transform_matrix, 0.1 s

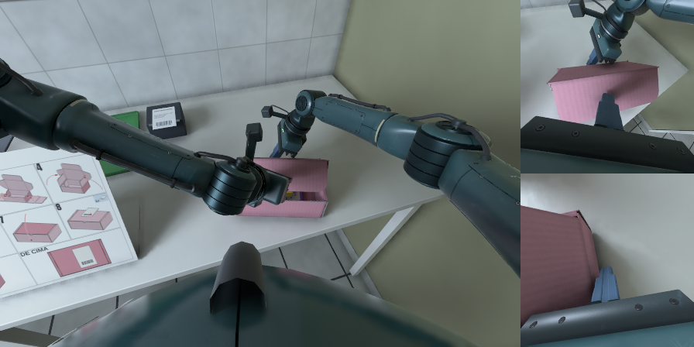R 613 -79 879, 7 39 -92, 100 -8 4, 0. L 443 -54 993, 63 -38 -67, -51 -86 1, 0. Base. Head -4 49. Camera 106 -5 1397, 65 -4 -76, -6 -100 0
right matrix: 0.054 0.996 0.071 0.613 0.920 -0.077 0.385 -0.079 0.389 0.044 -0.920 0.879; gripper: 0.000
left matrix: 0.584 -0.508 0.633 0.443 -0.338 -0.862 -0.379 -0.054 0.738 0.008 -0.675 0.993; gripper: 0.000
base: 0.000 0.000 0.000
head: -0.064 0.860

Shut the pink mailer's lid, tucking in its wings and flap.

right matrix: 0.055 0.996 0.077 0.613 0.918 -0.080 0.388 -0.079 0.392 0.049 -0.919 0.877
left matrix: 0.585 -0.507 0.633 0.443 -0.338 -0.862 -0.379 -0.054 0.738 0.008 -0.675 0.992
head: -0.064 0.858
